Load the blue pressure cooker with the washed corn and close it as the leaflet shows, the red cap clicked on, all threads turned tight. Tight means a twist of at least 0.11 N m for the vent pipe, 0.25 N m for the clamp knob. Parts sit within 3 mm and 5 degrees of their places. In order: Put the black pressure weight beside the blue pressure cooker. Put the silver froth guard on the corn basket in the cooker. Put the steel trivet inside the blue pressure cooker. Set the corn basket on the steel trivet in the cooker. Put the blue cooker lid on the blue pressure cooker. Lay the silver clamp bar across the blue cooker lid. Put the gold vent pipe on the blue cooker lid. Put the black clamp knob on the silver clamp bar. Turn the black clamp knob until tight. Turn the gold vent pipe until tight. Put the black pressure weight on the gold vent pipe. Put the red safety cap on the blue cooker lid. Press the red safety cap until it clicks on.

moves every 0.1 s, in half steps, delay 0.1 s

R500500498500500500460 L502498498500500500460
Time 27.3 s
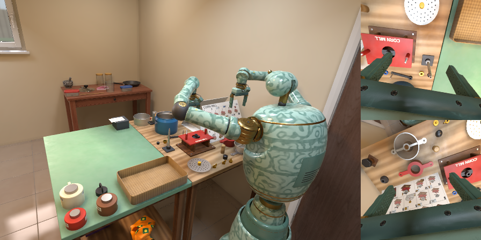C523 R610605587500600501412501453110e682557592 L526619555500600500412500453110e511583486

R495510489500502500460 L511506487500504500460
R487526471500504500460 L523520469500508500460
R474548450500504500482 L537540450500512500500
R465570433498506500500 L549560432500516500460
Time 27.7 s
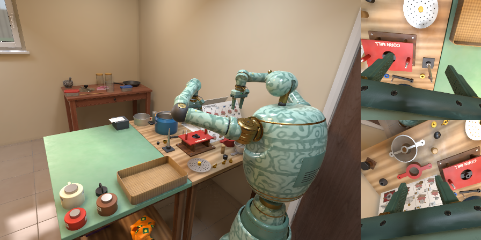C523 R607610583501600501411501455052e680558593 L530622550500600500410500456090e510584483

R464586427498508500500 L549580432498516500470
R467594433498508500500 L542596441498514500500
R470602443498508502500 L537608450500514498500
R472608451500506502500 L533612454500512498500
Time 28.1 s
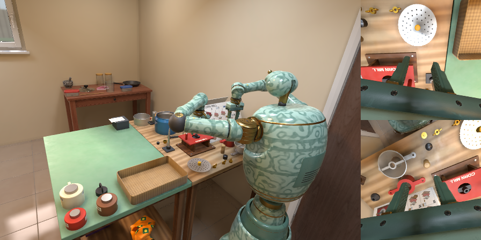C523 R599629568501600500408501460052e668568594 L540641536499600500406499467045e508593473

R477610454500506500500 L526606461500510500500
R477612456500506500500 L519600472500506500500
R480606464500504502500 L510580483500504500500
R487600473 L505554493
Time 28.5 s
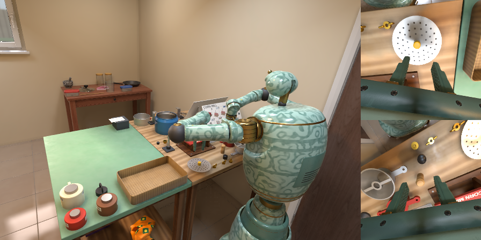C523 R594654558501600500407501464052e657582593 L545665529500600500404500473045e508603466

R494580485500502502500 L502530498
R499554494
R500528500e498526500
R500510502500500500500
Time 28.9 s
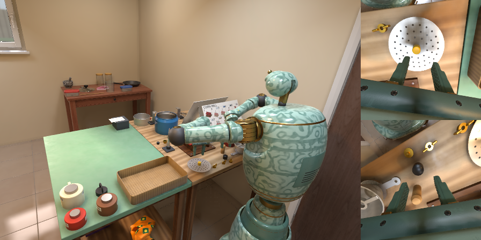C523 R592670556500600500406500465052e652593592 L545670528500600500403500474045e508607466

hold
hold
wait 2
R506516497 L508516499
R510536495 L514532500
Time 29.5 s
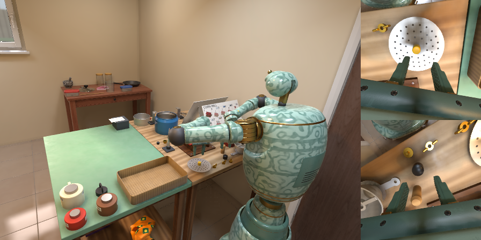C523 R592670556500600500406500465052e652595592 L545670529500600500404500474045e508607466

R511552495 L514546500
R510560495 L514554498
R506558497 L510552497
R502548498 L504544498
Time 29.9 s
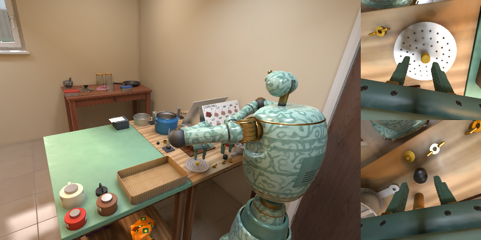C523 R594681555500600500406500465052e652602592 L548680529500600500404500474045e509612468

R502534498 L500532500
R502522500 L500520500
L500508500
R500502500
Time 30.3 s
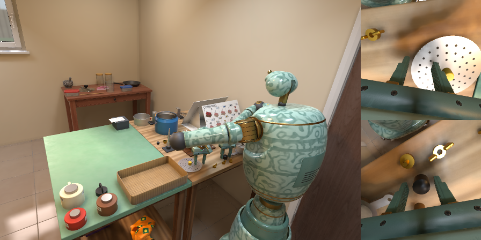C523 R595689555500600500406500465052e651607591 L548687529500600500404500474045e510615469

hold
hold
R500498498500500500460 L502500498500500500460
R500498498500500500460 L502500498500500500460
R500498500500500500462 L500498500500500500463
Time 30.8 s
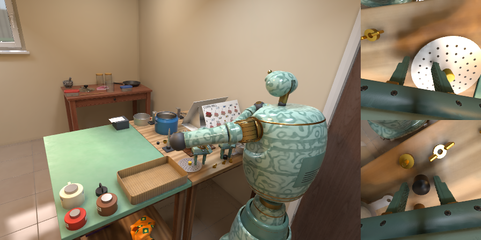C523 R594690555500600500406500465051e651607591 L548688529500600500404500474045e510615469

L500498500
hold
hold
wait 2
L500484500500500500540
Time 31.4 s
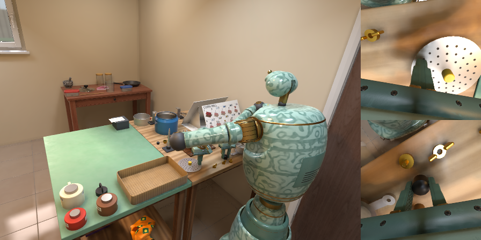C523 R594690555500600500406500465031e651607591 L548688528500600500404500474000e510615469

L498468500500500500540
L490460499500500500540
L478460498500500500515
L455474495
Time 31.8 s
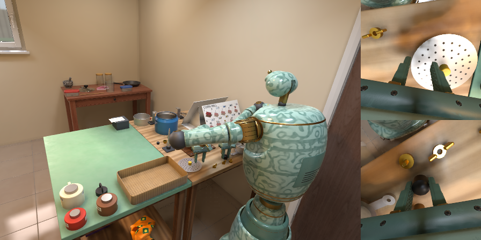C523 R594690555500600500406500465031e651607591 L547682528500600500404500474040e509612468

L441490494
L443506494
L457518495
L478530498
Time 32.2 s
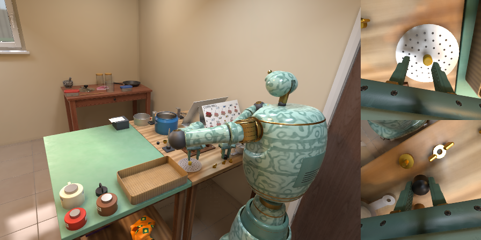C523 R594690555500600500406500465031e651607591 L537679528500600500404500474045e509609462

L492536499
L500530498
L502520500
L502510500
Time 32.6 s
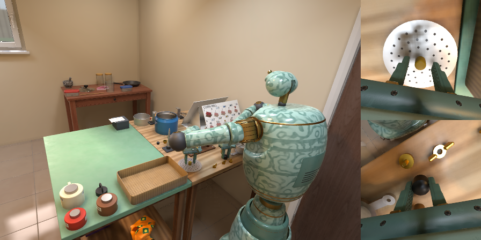C523 R594690555500600500406500465031e651607591 L533687528500600500404500474045e509611461

hold
hold
L500498500500500500460
L500498500500500500460
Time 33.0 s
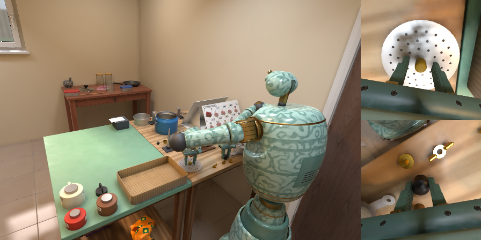C523 R594690555500600500406500465031e651607591 L533688528500600500404500474045e509612462

L502498500500500500460
L502498498500500500479
hold
L500498500
hold
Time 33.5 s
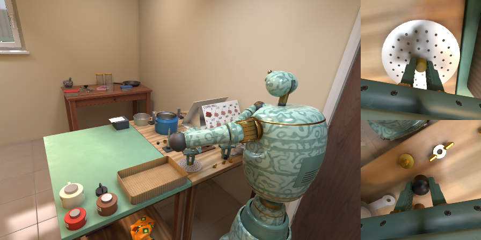C523 R594690555500600500406500465031e651607591 L533688528500600500403500474021e509612462

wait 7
L502496498
hold
hold
hold
R502478500 L500478500
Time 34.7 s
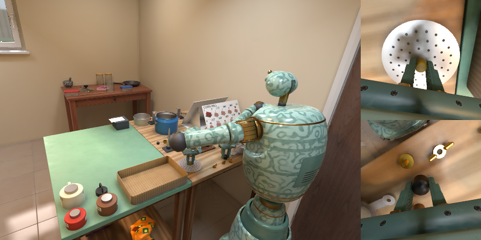C523 R594690555500600500406500465031e651607591 L533688527500600500404500474021e509612461

R502454500 L502454500
R502428500 L502426500
R502410500 L502408500
R508400501500502500500 L508400501
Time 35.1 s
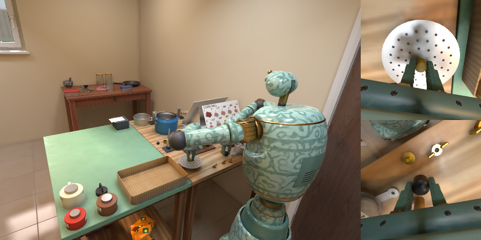C523 R594681555500600500406500465031e652601592 L533678527500600500403500474021e509608460

R517400504502506500500e523444512 L517398504
R533400510502512500500e540440516 L531396507
R550400517504516500500e552436516 L547394511500498500500
R564400519506520499500 L560392514
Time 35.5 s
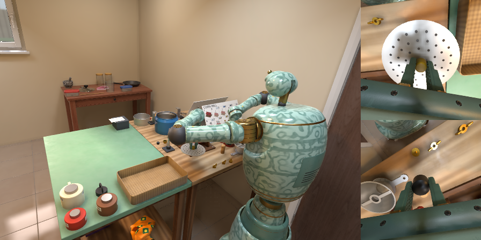C523 R598658556499600501405500470031e658587595 L536656528500600500403500474021e508601461

R571402520506524499500 L566392515
R573402522506526499500 L570396514
R573400524508526499500 L574400516
R573400524508524499500 L584418517500498498500
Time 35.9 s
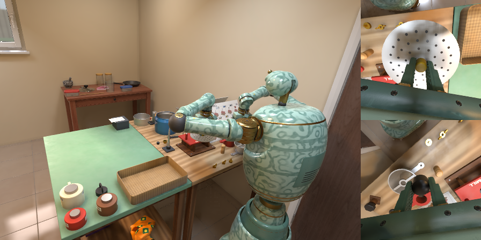C523 R613636561499600506401500486031e674573598 L550633531499600500404499473021e508590473

R569404521508524499500 L595438520
R554426516506520499500 L605462523
R535450510504512498500 L609480524
R517476506502506498500 L591492520500498498500
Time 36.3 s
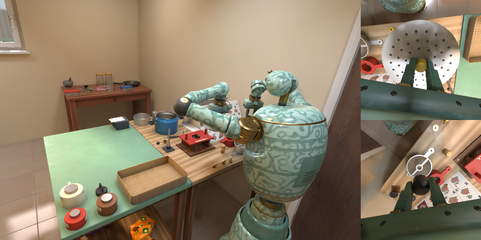C523 R627617565500599511400499503031e690561595 L570619535499600500404499472021e514576491

R504492502 L562496513
L531500505
L510500501
hold
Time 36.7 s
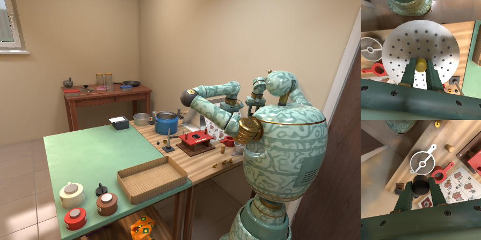C523 R629614566501599512400500506031e692559594 L584618538500600500404499471021e520571503

hold
hold
B496506505
B490515514
B484523522
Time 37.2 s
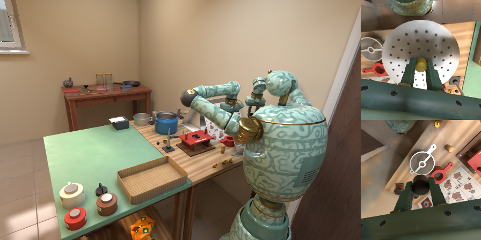C523 R629614565501599512400500505031e691559594 L584619537500600499404500471021e520571502

B480529528
B478531529
B480529527
B484523521
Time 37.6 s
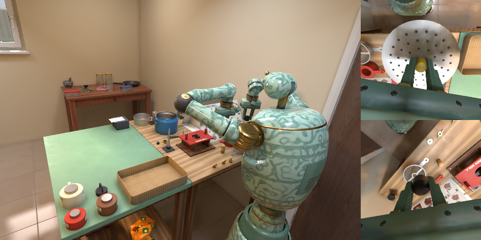C523 R615614549500599512400500498031e676559584 L573619518500600500407500463021e512571479

B490514513
hold
B499501500
B499502497
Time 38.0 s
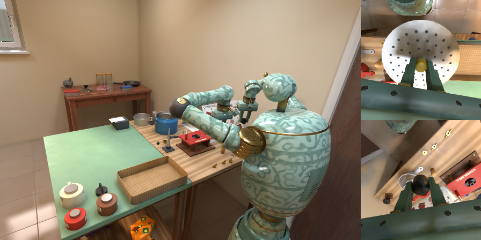C523 R608614540500599512400501493031e667559577 L567619507500600500409500459021e508571465

B498505496
B497507496
B496508495
B495509493
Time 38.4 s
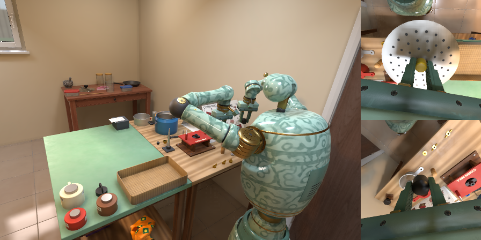C523 R608614539500599512400500494031e668559575 L567619506500600500408500460021e508571465

B494511492
B493513491
B492514490
B491516489
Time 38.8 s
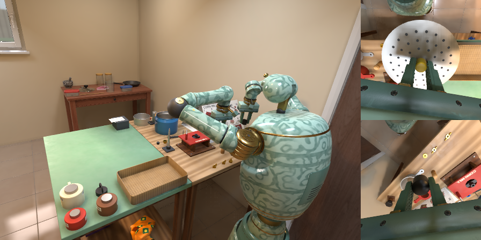C523 R608614535500599512400500497031e668559570 L566619503500600500407500463021e505571463

B490518488
L500498498 B490519486
B489520485
B488522484
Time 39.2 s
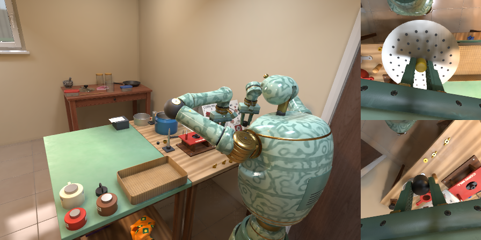C523 R607614528500599512400500500031e668559561 L564619498500600500406500466021e502571460

B487524484
B487525483
B486527481
B485528480
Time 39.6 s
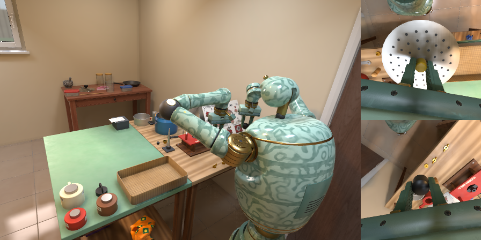C523 R605614519501599512400500505031e668559549 L560619491500600500404500471021e497571457

B484529479
B484530479
B484532478
B483534477
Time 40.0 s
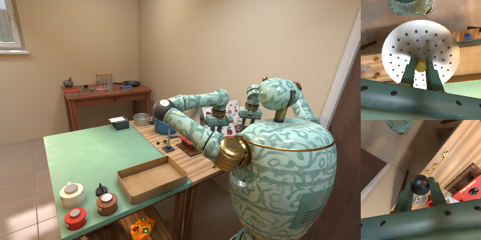C523 R603614508502599512401500512031e667559534 L556619483500600500403500477021e490571453

B482535475
B481536475
B480536474
B480538473
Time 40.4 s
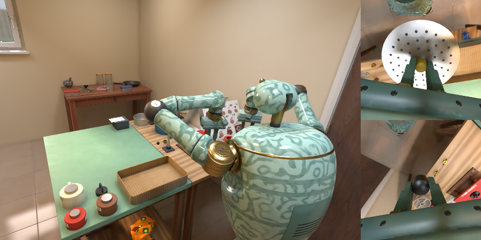C523 R598614496502599512402500519031e664559516 L550619474500600500401500484021e482571449

B480539473
B479540472
B478541471
B478542470
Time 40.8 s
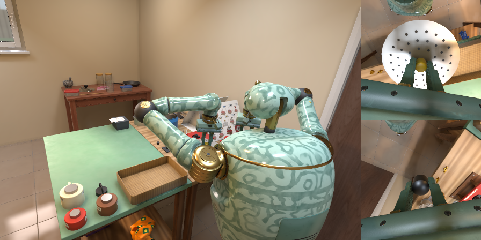C523 R592614482504599511404500527031e660559496 L542619465500600500400500493021e473571445

B478543470
B478544470
B477545469
B476545468
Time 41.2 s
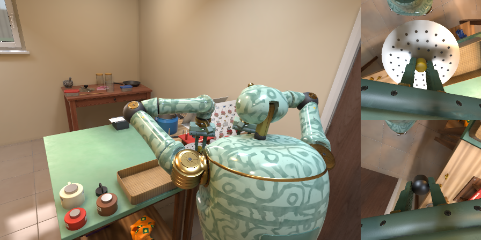C523 R585614467504599511407500536031e654559476 L533619455500600500400500502021e462571442

B476546467
B476547467
B476547467
B476547467
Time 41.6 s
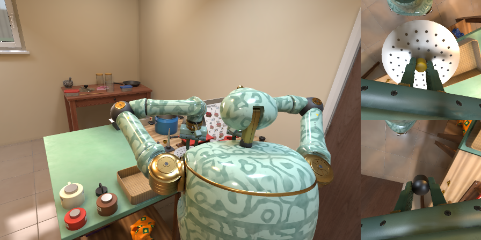C523 R577614454505599511410500544031e644559454 L524619446500600500401500511021e450571439

B475548467
B475549466
B475549466
B474549465
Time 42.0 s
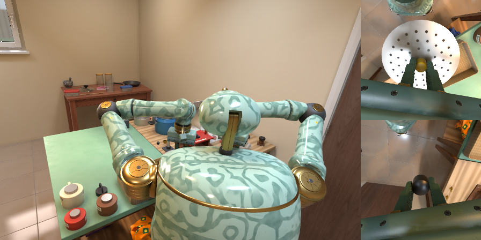C523 R565614440506599510415500553031e632559432 L512619437500600500402500521021e438571438

B474550465
B475550465
B475550465
B474549466
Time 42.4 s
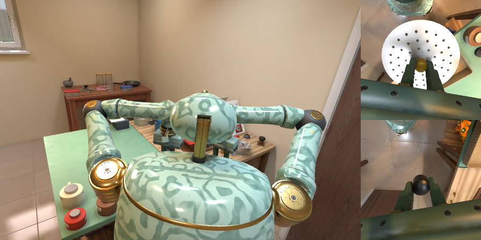C523 R550614424508599509422500563031e618559411 L497619428500600500406500533021e425571438

B474550465
B475550465
B475550465
B474549466
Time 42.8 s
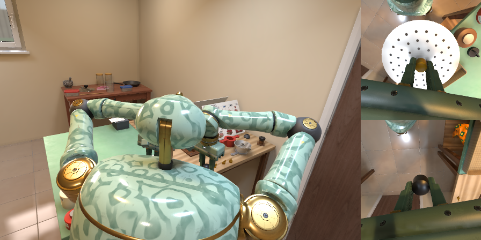C523 R535614412509599508430500571031e601559392 L483619422500600500410500543021e412571439

B474549466
B475549466
B475549465
B475549466
